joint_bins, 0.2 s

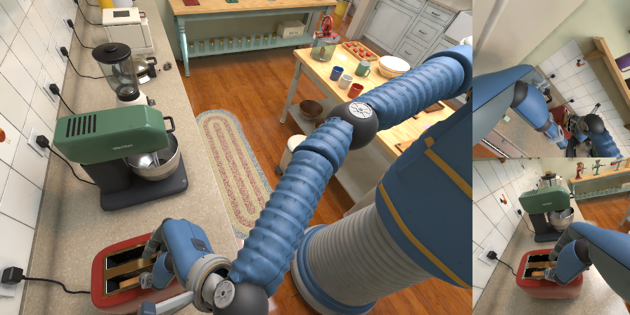R joints 84 -4 86 34 43 90 -20, 981 -147 243, 64 -4 -77, -21 -97 -12, 13, tips 26 47 198, 28 103 200, 11 70 120, -19 65 107. L joints 126 62 35 121 -13 22 31, 738 230 410, 40 -89 -20, -85 -45 29, 154, tips 26 17 196, 37 -167 198, 7 -168 200, -22 -169 194. Torso joints 470. Camera 850 16 836, -25 -55 -80, -94 33 7

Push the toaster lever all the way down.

131 144 126 164 127 139 137 22 128 128 128 128 128 128 128 128 128 128 128 128 128 129 128 128 128 128 128 255 128 128 128 128 128 128 128 128 128 128 128 128 128
